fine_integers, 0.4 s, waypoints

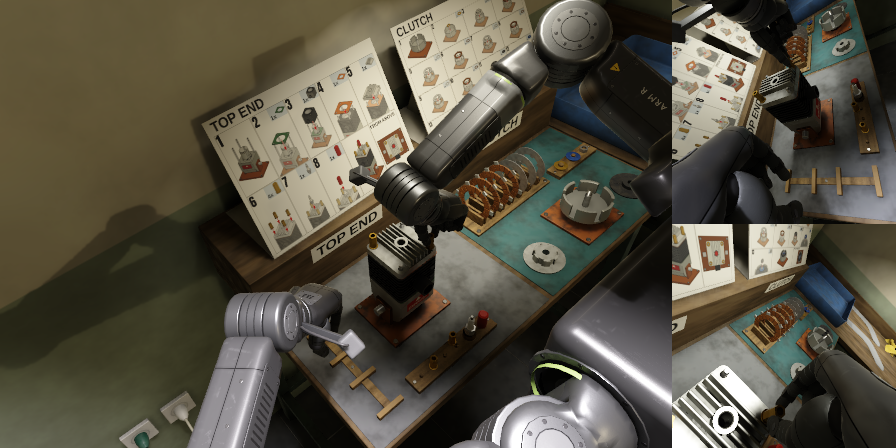R 384 -33 1083, 0 0 -100, 22 -97 0, 1, tips 17 36 124, 16 60 126, 7 45 62, -10 43 56, -22 42 51. L 338 237 1092, 0 0 -100, -50 87 0, 13, tips 15 -27 124, 15 -67 126, 7 -43 74, -10 -40 66, -21 -39 60. Base. Camera -42 435 1787, 58 -37 -72, -62 -78 -10
38444,-3347,108344,-31189,-3513,-27,106,1696,3618,12407,1554,5969,12563,671,4480,6236,-1012,4253,5587,-2175,4157,5108,33803,23742,109155,8087,-30310,22,1257,1508,-2742,12447,1513,-6657,12560,670,-4342,7437,-1002,-4010,6612,-2092,-3909,5977,0,0,0

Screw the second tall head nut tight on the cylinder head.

38683,-3403,108377,-28379,-13394,30,593,1751,3187,12429,1541,6333,12578,667,4483,6229,-1063,4211,5630,-2131,4156,5107,33862,23764,109137,8094,-30318,23,1253,1493,-2756,12446,1499,-6632,12557,665,-4350,7456,-1010,-4004,6571,-2062,-3912,5995,11,-3,-2
